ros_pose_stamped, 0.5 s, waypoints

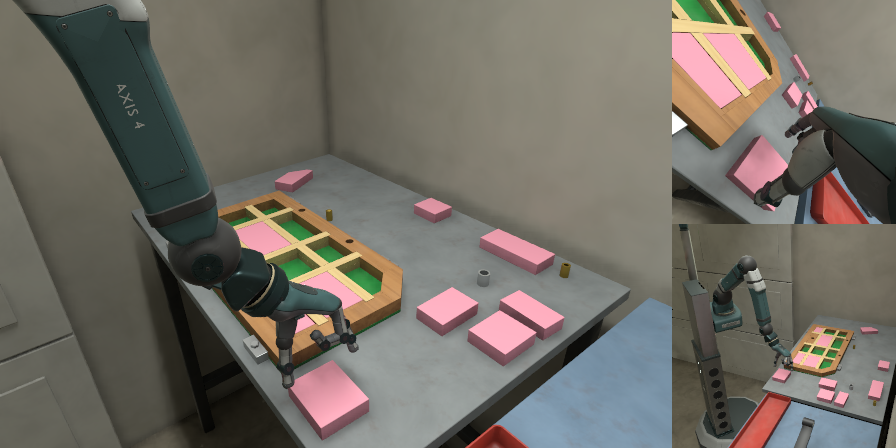R 231 -441 65, -17 -13 -98, 60 -80 0, 61, tips 15 -5 124, 15 99 125, 6 44 74. Base. Camera -225 -505 524, 88 7 -48, 5 -100 -5
pose: {position: {x: 0.2307, y: -0.4407, z: 0.0652}, orientation: {x: 0.943, y: 0.316, z: -0.104, w: 0.036}}
gripper: {position: 0.0611}
thumb: {thumb_x: 0.0147, thumb_y: -0.0048, thumb_z: 0.1242}
index: {index_x: 0.0151, index_y: 0.0989, index_z: 0.1251}
middle: {middle_x: 0.0064, middle_y: 0.0438, middle_z: 0.0738}
base: {forward: 0.0000, left: 0.0000, turn_left: 0.000}

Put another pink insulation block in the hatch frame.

pose: {position: {x: 0.2156, y: -0.4488, z: 0.0561}, orientation: {x: 0.942, y: 0.316, z: -0.108, w: 0.037}}
gripper: {position: 0.0610}
thumb: {thumb_x: 0.0148, thumb_y: -0.0047, thumb_z: 0.1242}
index: {index_x: 0.0152, index_y: 0.0981, index_z: 0.1255}
middle: {middle_x: 0.0064, middle_y: 0.0440, middle_z: 0.0733}
base: {forward: -0.0001, left: 0.0000, turn_left: -0.001}
